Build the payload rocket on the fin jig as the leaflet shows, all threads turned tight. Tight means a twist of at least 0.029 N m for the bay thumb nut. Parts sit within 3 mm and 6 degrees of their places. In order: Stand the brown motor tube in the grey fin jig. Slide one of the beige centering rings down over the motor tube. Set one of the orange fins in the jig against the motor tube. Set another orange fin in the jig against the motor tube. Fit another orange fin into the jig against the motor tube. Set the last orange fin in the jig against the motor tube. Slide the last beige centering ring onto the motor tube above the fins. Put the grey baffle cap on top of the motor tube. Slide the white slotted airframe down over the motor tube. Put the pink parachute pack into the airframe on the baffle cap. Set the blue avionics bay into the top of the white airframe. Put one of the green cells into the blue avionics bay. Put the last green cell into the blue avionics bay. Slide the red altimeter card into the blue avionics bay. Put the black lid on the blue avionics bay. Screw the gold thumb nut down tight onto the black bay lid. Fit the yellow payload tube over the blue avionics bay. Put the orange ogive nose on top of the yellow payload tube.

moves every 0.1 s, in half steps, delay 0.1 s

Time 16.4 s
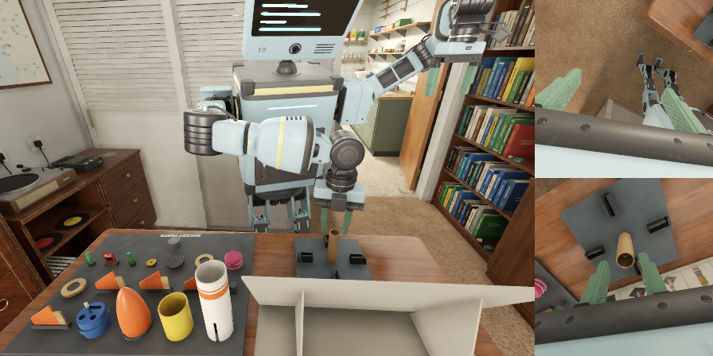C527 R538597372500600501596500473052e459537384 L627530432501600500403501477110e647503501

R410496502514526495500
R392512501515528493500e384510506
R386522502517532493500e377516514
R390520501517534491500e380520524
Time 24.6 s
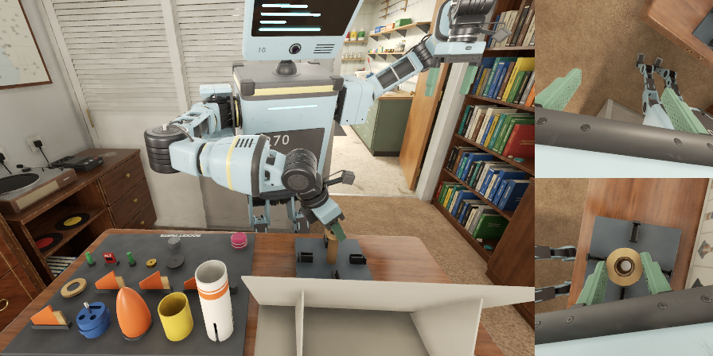C527 R540602373548587515533498406045e440548385 L627530432501600500403501477110e647503501

hold
R500502500
R502512502
R502526502
R500542500
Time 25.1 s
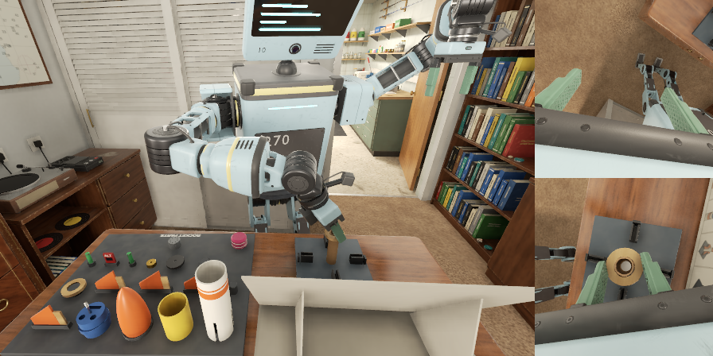C527 R541604373547587515533498406045e440549385 L627530432501600500403501477110e647503501

R500554500
R500562500
R500564498
R498556498
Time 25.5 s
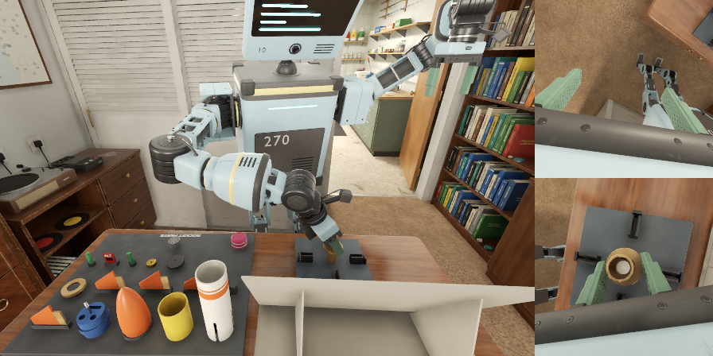C527 R541617373547587515533498406045e442556385 L627530432501600500403501477110e647503501

R498548500
R500534500
R500522500
hold
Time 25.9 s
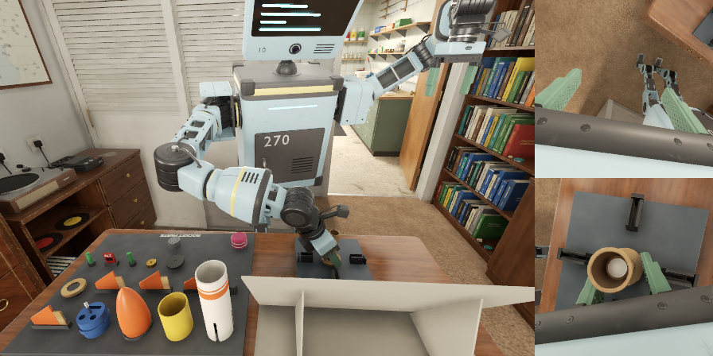C527 R541625373547587515533498406045e442561386 L627530432501600500403501477110e647503501

R500502500
hold
hold
R500500500500500500515
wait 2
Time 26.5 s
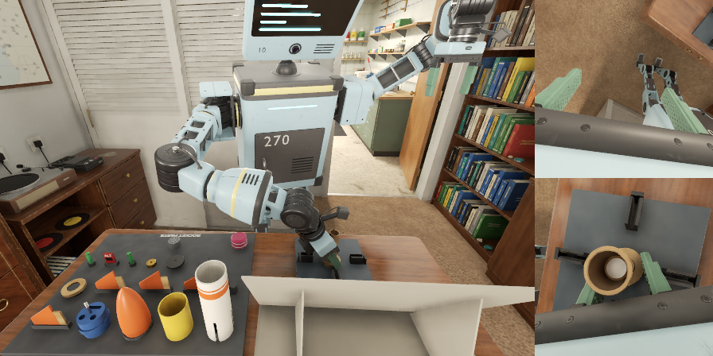C527 R541625373547587515533498406054e442561386 L627530432501600500403501477110e647503501

hold
hold
hold
R500484500
R500464500
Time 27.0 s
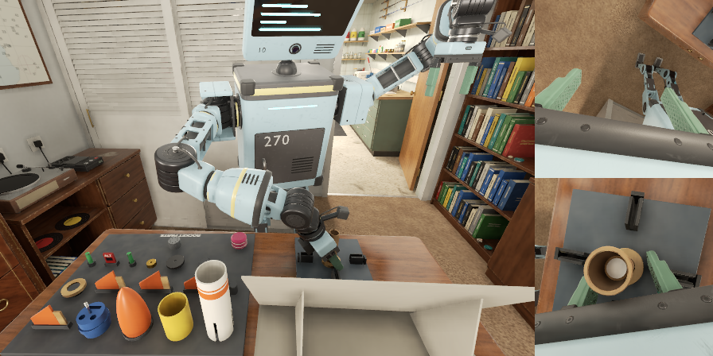C527 R541624373547587515533498406060e442560386 L627530432501600501403501477110e647503501

R500438500e494462495
R500420500e494452495
R500402498e492448497
R500398500e494448499
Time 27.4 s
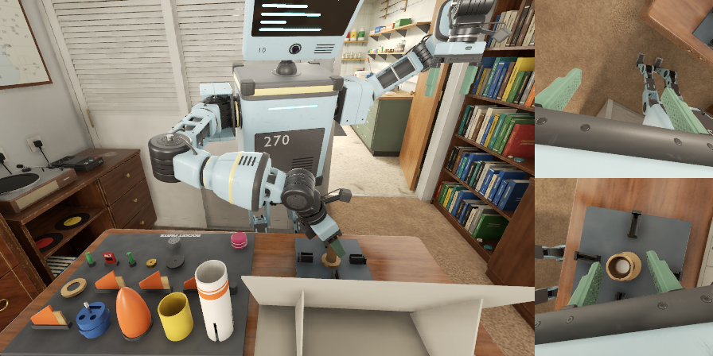C527 R541608373548587515533498406060e440551385 L627530432501600500403501477110e647503501

R494410499500502502500
R484428497500502504464
R457452494501504506500
R429472488499504506500
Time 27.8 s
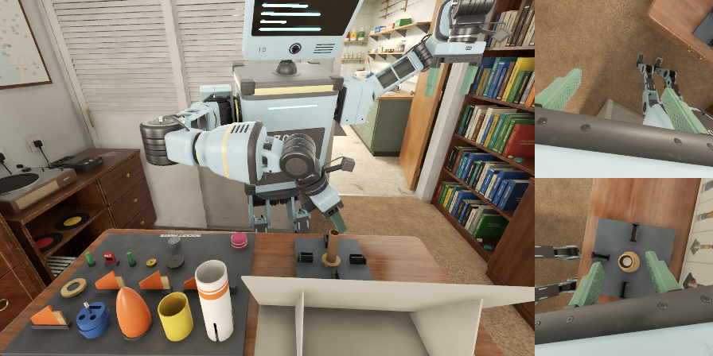C527 R538592372546588514532498405051e439544385 L627530432501600501403501477110e647503501

R402494484497506508500
R384506482497506510500
R376510480497508512500e413492533
R376510480497508512500e417490537
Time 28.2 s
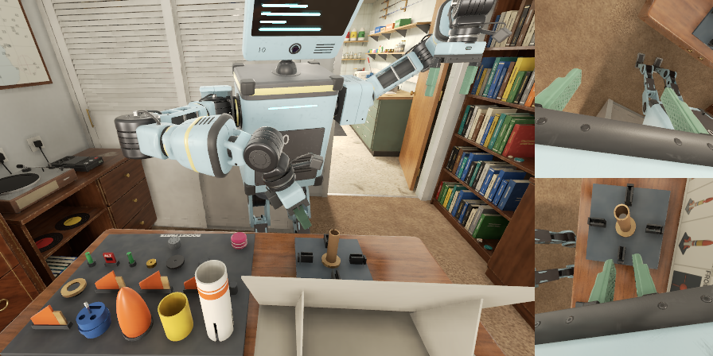C527 R513592368540591509526498403024e419541391 L627530432501600500403501477110e647503501

R376508480497508514500e421494541
R376512480499508514500e427498544
R376508480497510514500
R376510480497510516500
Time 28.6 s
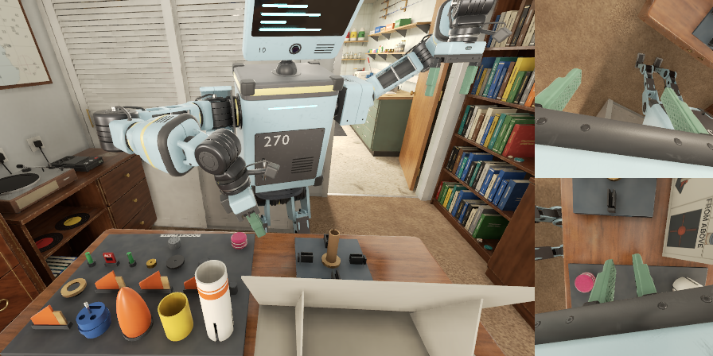C527 R489593364533594506521499402024e406540398 L627529432501600500403501477110e647503501

R378512482499510516500
R376510480499510516500
R374508481499510514500
R376508480497508514500
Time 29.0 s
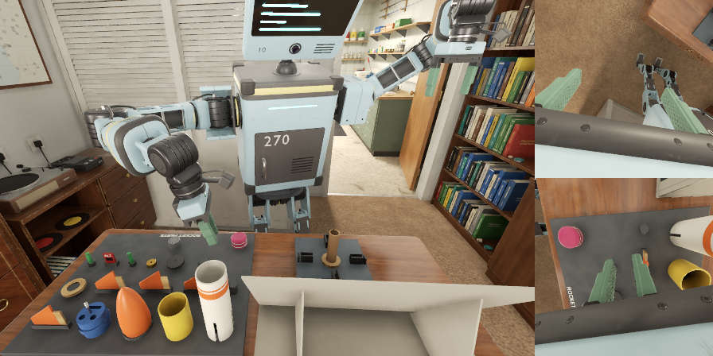C527 R459596360521598502512500401024e391541411 L627530432501600500403501477110e647503501

R376510480499508516500e465498541
R376510480499510516500
R378508482499510514500
R376508482499508512500
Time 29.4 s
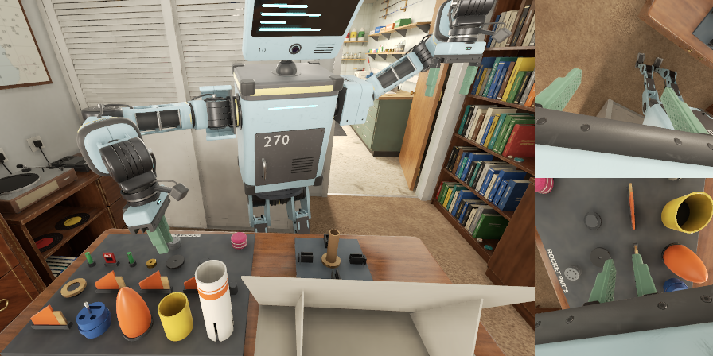C527 R432598356511599500506500400024e384542420 L627530432501600500403501477110e647503501

R378510482499508512500
R386512484499506512500
R406524486501506510500
R433534490501506508500
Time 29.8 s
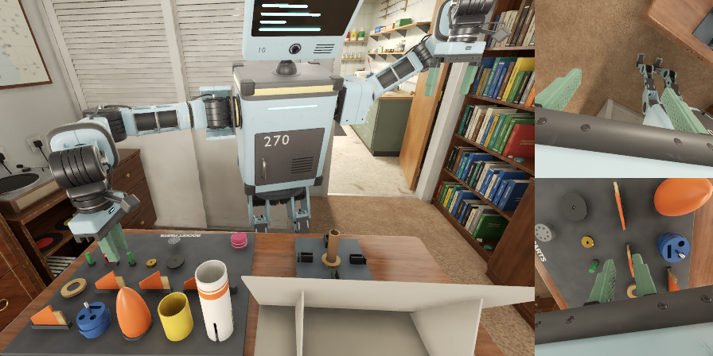C527 R408601352503600500501500400024e380544425 L627530432501600500403501477110e647503501

R463538495501504506500
R486532497
R498520498
hold
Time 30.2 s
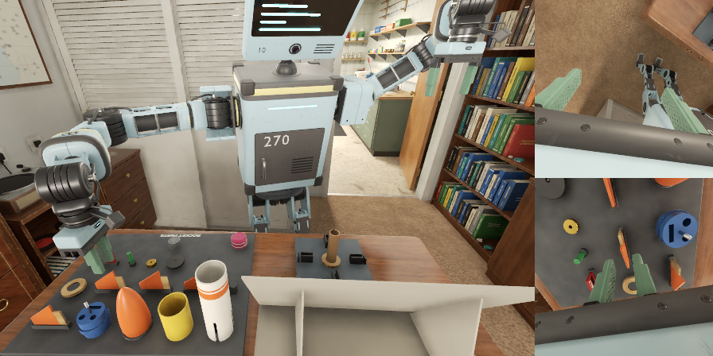C527 R403607351501600500499500400024e380545425 L627530432501600500403501477110e647503501

hold
hold
R502512502
R500526502498500502500
R500538502
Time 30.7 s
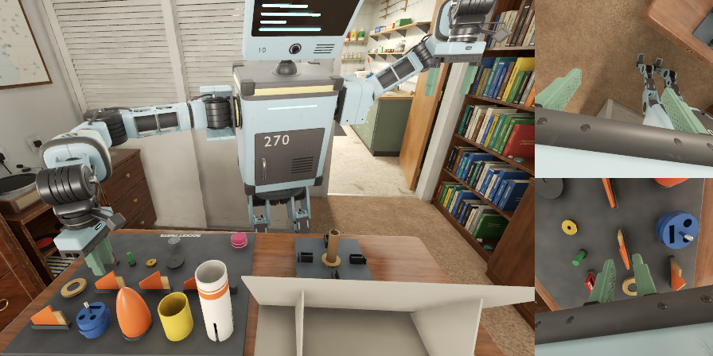C527 R403609352500600500499500400024e381545425 L627530432501600500403501477110e647503501

R498542502498500500500
R500534500e502500498
R500522500
hold
